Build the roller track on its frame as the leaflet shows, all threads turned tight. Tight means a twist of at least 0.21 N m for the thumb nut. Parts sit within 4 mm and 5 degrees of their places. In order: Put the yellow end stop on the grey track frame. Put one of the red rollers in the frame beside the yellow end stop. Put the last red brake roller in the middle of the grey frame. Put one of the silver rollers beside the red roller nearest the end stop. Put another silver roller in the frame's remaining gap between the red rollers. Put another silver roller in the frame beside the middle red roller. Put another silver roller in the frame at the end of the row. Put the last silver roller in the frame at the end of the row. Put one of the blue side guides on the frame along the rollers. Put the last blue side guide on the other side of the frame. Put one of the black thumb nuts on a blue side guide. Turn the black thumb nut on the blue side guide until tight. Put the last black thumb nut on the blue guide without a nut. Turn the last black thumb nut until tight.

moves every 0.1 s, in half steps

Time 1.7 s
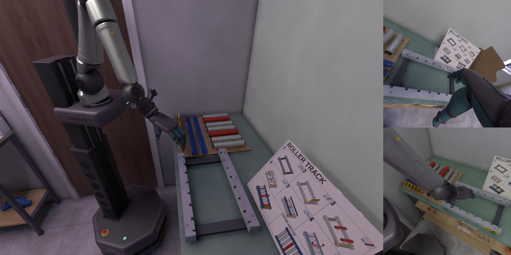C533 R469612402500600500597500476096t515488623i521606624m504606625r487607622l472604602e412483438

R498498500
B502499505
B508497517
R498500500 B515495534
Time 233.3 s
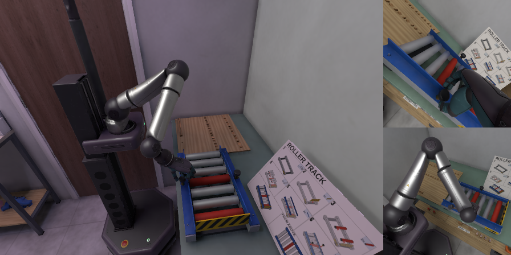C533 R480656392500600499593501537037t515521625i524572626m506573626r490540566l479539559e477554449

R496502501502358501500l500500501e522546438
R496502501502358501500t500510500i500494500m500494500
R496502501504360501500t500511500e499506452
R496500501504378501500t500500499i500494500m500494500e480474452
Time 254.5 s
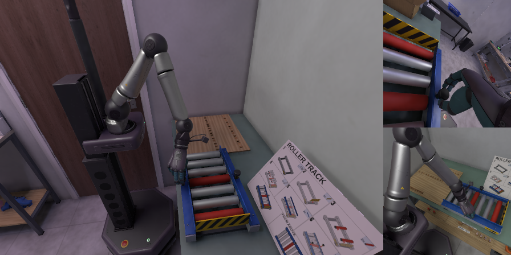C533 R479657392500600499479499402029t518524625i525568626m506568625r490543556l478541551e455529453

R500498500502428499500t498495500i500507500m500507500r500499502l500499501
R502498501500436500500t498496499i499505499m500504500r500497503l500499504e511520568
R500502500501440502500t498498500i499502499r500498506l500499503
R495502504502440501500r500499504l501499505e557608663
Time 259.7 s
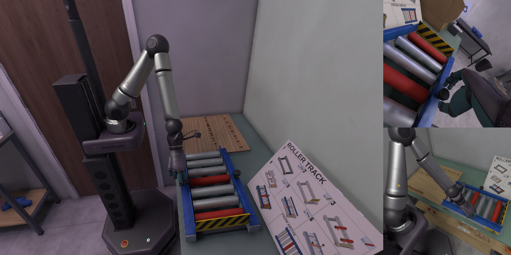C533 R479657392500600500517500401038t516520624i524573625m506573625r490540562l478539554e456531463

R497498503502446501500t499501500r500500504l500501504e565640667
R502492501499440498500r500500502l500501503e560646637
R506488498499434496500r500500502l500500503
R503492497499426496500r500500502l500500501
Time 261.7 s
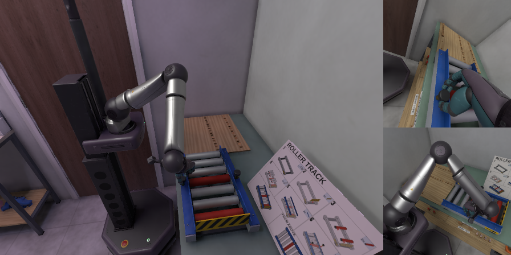C533 R479657392500600500530500595027t515521625i524563626m507564626r490541566l478539559e476554435

R497498497500622500500t502523494i498490496m499491495r500500498l501500499e476460505
R497498497500636500500t504538485i497482492m499483491r500500497l501500497
R497498497500642500500t505537485i497481492m499482491e476456540
R498496499500644500500t505534487i497482493m499483492r500500497l500500497
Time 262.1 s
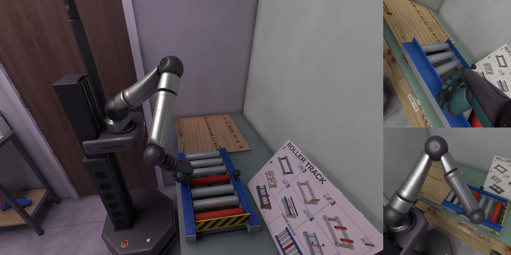C533 R479657392500600500587500549023t515525624i525563625m507564625r490540563l479539557e472548437

R496496499498644501500t505537485i496480492m499481491r500500497e474456576
R496496499498642501500t506541482i496478491m499479490l500500498
R494496500498642499500t506542481r500500497l501501498
R492496500499642498500m497479489l501501498e470478627
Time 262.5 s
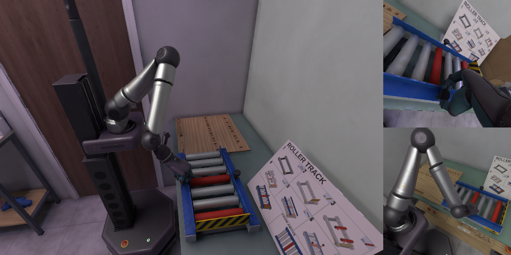C533 R480657391500600500595500470023t514525624i527562625m510564625r491540560l479540554e468541450

R492496502499642498500m496478489r500501497l500501498
R492496502500642500500t508541481l500500498
R493496506500642500500
R493498506499642502500t509541481m493476488r499501499l500501499e456464529
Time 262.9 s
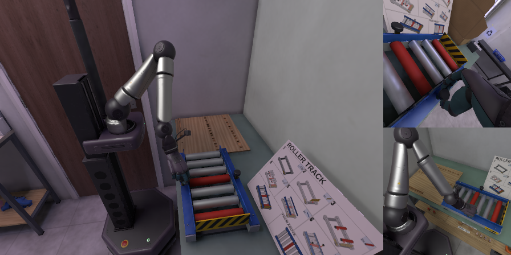C533 R479658391500600501543501410023t514526624i527562625m512565625r491541557l479540552e462538468

R493498506499642502500e464454462
R495496506497616503500t506528490i495485494m496484493e474456424
R499494502496540501500t499506499i498495499m504496499r501500500l500499500
R500496500498462501500t496497500i500499499m507503500
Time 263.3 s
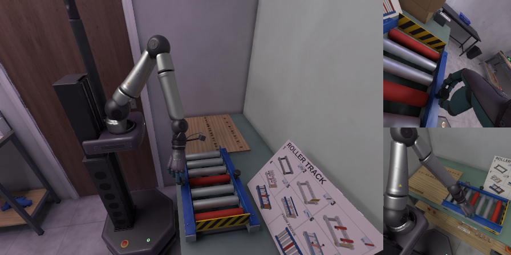C533 R479657391500600500493500400025t518525624i527565626m508564626r490542557l478541551e457532462

R501498502500410500500t496496500i500502500m506505500r500499500e530560597
R501496504502392501500t497495500i500507500m503508500r500499501l501500501e549592613
R504494505501384502500t499494500i499509500m499509500r500498503l501499504e562604586
R505492503500376500500t500498500i497507499m497506499r500499506l500499503
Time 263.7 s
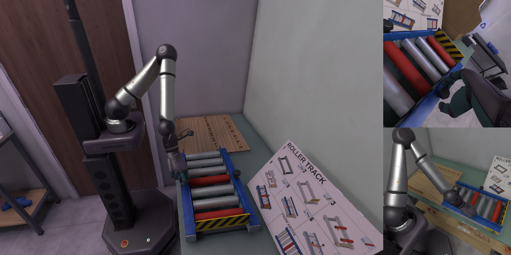C533 R479657392499600501549501413040t514519624i527573626m511574625r491540559l479540554e463542476

R502494499499368498500t501501500i497502500m496501500l500499505e574582462
R501496498499362498500i498499500m496498500
R499498498499358498500i499498500r500500502l500500504
R499498498501356498500t500501500r500500502l500500502
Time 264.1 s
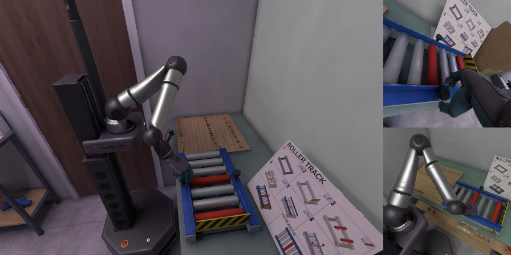C533 R479657392499600499596501472038t515520624i524573625m507573625r491540564l479539559e474554467

R498498499501356498500
R498500499504356499500r499500502e529540385
R496500499504354499500
R498502501504354499500e521548429
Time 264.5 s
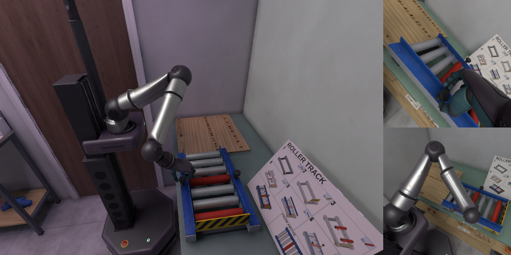C533 R479657392499600499586501550037t515521624i524573625m506573625r490540566l478539559e480560448

R496502501504356499500t500504500i500495500m500495500e508522440
R496502501502356501500e487482439
R498500499502370499500t500504500i500495500m500495500e470448440
R499498498502410499500t500499500i500495500m500495500
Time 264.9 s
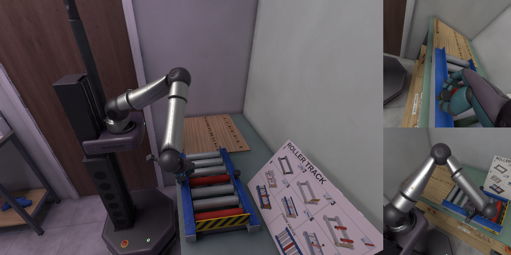C533 R479657392500600500534500594031t516522625i524568625m506568625r490540566l478539559e479559438

Ri500495500m500495500e483472476
R502498499500482500500i500495500m500495500
Ri500495500m500501500
Rt500513498i499495499m500495498r500500499
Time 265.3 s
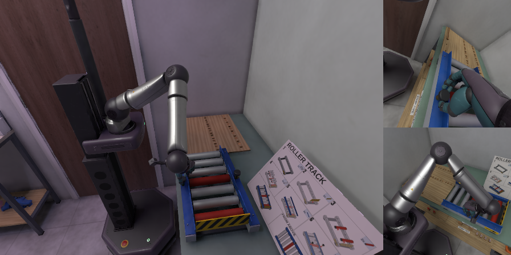C533 R479657392500600500513500599028t515521624i525563626m506565626r490540566l478539559e477556436

Rt502529491i497487495m499487494r500500497l501500498
R498498499499532498500t503532489i497484493m499485493
R498498499499576498500t503532489i497482493m499484493r500500497l501501497e489480497
R498498499500606500500t503532489m499483493r500500497
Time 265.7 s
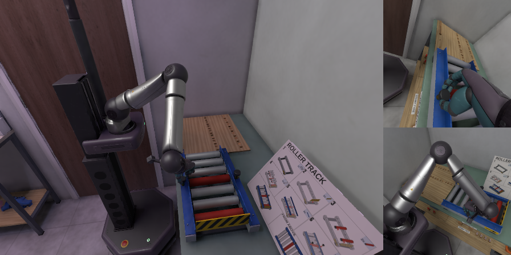C533 R479657392500600500536500593023t514525624i525563625m506564625r490540562l479540556e476555435

R498498499500612500500t504531489m499484493r500500497l500500498e484470511
R499498498500606500500t505532489m500483493r500500497l500500498
R499498498499602498500t507536486i496481493m500480491l500500498e484468530
R497498497499600498500t509540483i496480492m499478490r500501497l500501498
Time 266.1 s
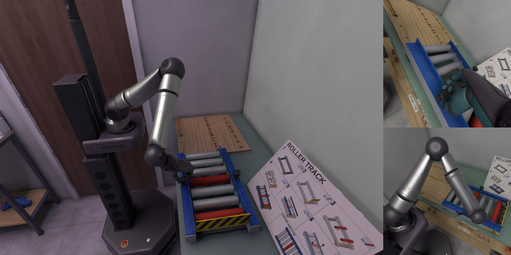C533 R479657392500600500583500556023t512525624i525562625m507564625r490540559l478540554e473549437

R497498497500600500500t510543480i495478490m498477488l500501498
R495498497500600500500l500501498e484470554
R495498497498600501500r500501499
R495496497498600501500t508542481i498476490m503478489l500501499
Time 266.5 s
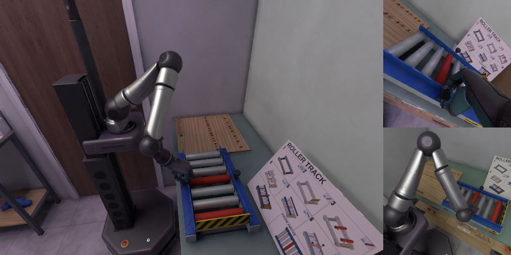C533 R479657392500600500600500503022t513526624i522563625m501563625r490541557l478541551e471545445

R495496497498600501500
R495496497500586500500m505480490r500501499
R496496499500566500500
R496496499498548501500
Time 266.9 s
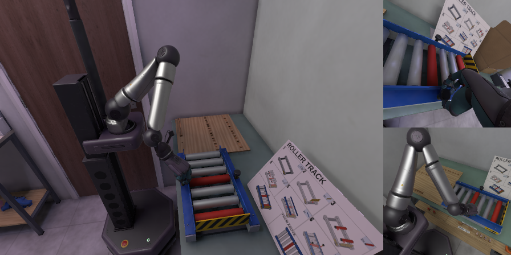C533 R479657392500600501592500461019t509527623i527562625m499561624r490542556l478542551e467541455

R498500499500496500500t514540481i493476489m506480489r500501499
hold
hold
Rt512540481i488476488
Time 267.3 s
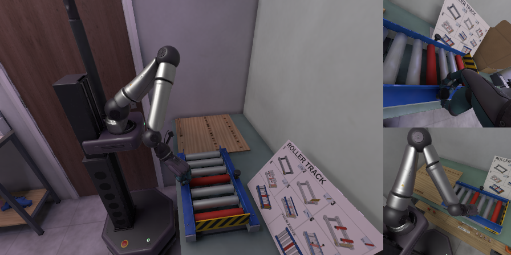C533 R479657391500600500592500461018t512527624i532560625m503561624r490543556l478542551e468541455

hold
R499498504500498500500t512540481i488474487
R499498504500512500500
R499496504500528500500
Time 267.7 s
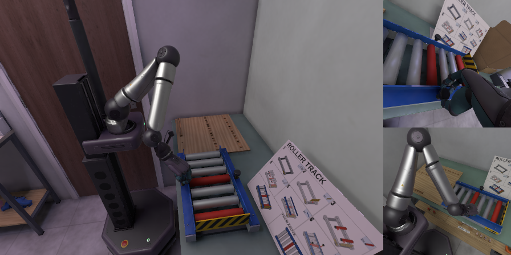C533 R479657391500600500591500459020t511527624i528562625m502562625r490543556l478542551e467541456

R499496504500540500500
R497496505500546500500t515540480i491472486
R497496503500548500500
R497496503500548500500t518540480m503477488
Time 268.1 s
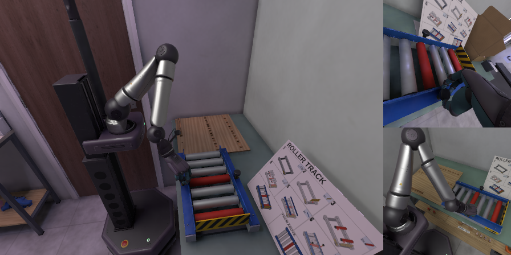C533 R479657392501600500579500438020t508528623i526562625m502563625r490543556l478542551e466540462

R497496503500538500500
hold
R497496503501512502500t520540480i493473487
hold
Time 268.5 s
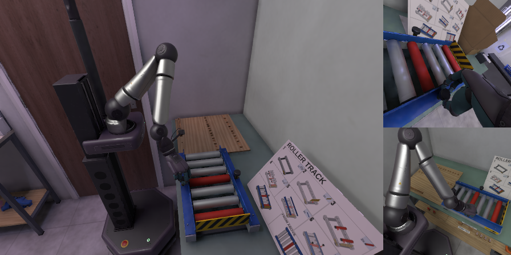C533 R479657392501600500570499429020t507528623i527562625m502563625r490543556l478542551e464540466

Rt521541480
hold
R498498501500500500500t522541479
hold
hold
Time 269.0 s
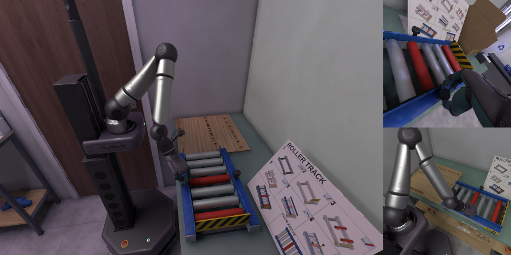C533 R479657392501600500570499429020t508528623i527562625m503563625r490543556l478542551e464540466

hold
R498498501500500500500
hold
hold
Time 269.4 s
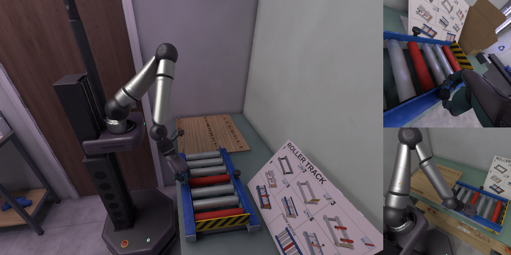C533 R479657392501600500571499430020t508528623i527562625m503563625r490543556l478542551e465540466

hold
Rt517535485i493477489m502480490
R499498502501504502500t508514497i496492497m501492497
R499496504t500499500i499501500m500501500
Rt499497500i498503500m501505501
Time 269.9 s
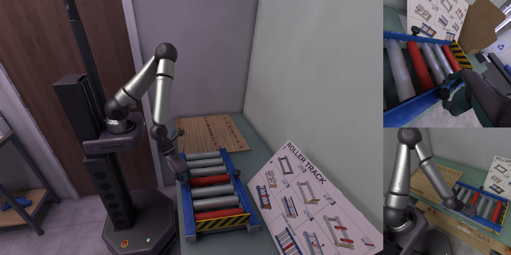C533 R479657392501600500570500428022t508527623i529564626m502565625r490543556l478542551e464540466

R499496504501502502500t500495500i499504500m500505500
Rt503489500i498512499m501511499r500498503l500500502
Rt505493500i496512499m501512499r500498506l501498505
Rt505497501i496507500m504506500r500499504l501497504
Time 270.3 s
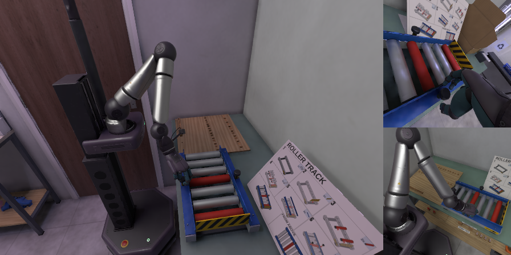C533 R479657392500600500569500428044t512518623i526576625m503577625r490541560l478540554e463539466

R499500498t504501501i497500501m503499501r499501505l501498504
Rr500500504l500500503
R498496499m501498500r500500503l500500503
R498482499r500500502
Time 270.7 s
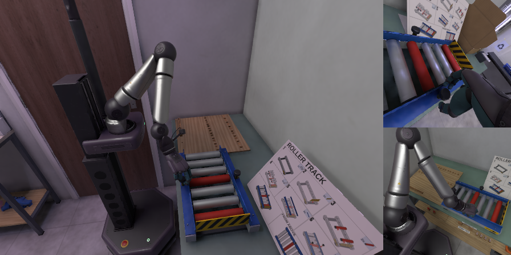C533 R479657392500600500569500428040t515519624i524574626m506575625r490541564l478539558e463539466

R498464499r500500502
R498436499l501500501
R498412501500498500500t500495500i500505500m500505500r500499501
R496402495500492500500t500490500i500510500m500510500e350390449
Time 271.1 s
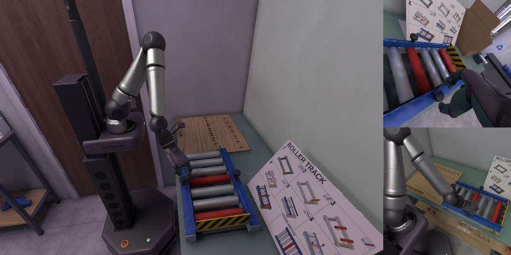C533 R479646392500600500570501428046t515517624i524577626m506578625r490540566l479539559e452528464

R493406490500486500500e340400429
R493412481499478498500e347422425
R490416474499470498500e368446440
R487420468498462499500
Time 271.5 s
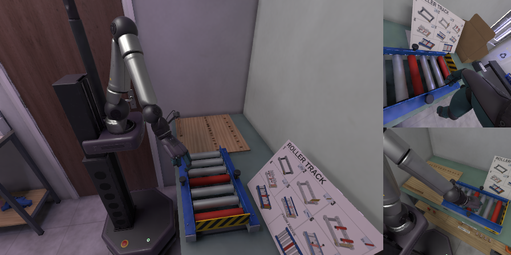C533 R478633390501600501577500436060t514510624i524584626m506584625r490540566l479539560e427514453

R482426468498458501500
R482434472501458502500
R485448475501466502500
R487462483501476502500
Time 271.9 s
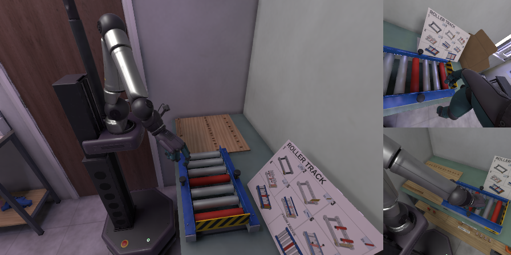C533 R476621385500600500590500457060t514509624i524584626m506584625r490540566l479539560e417511450

R493478490
R496488495500492500500
R498496499
hold
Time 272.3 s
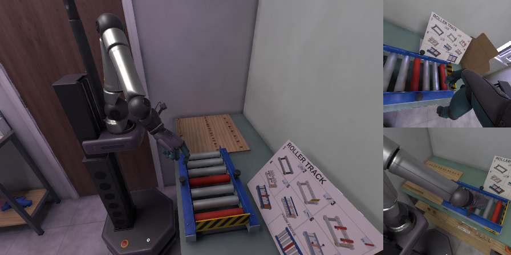C533 R475619384500600500592500461060t514509624i524584626m506584625r490540566l479539560e415511450

R498500501500500500500
hold
hold
hold
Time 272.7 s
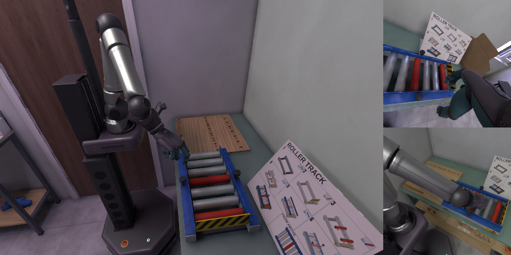C533 R475619384500600500592500461060t514509624i524584626m506584625r490540566l479539560e415511450

hold
hold
hold
hold
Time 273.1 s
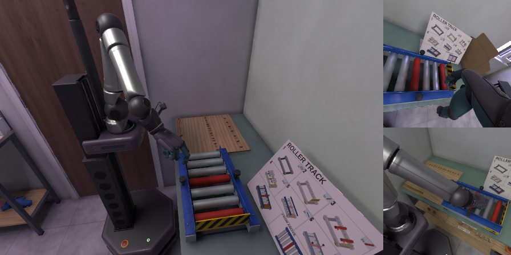C533 R475619384500600500592500461060t514509624i524584626m506584625r490540566l479539560e415511450

done
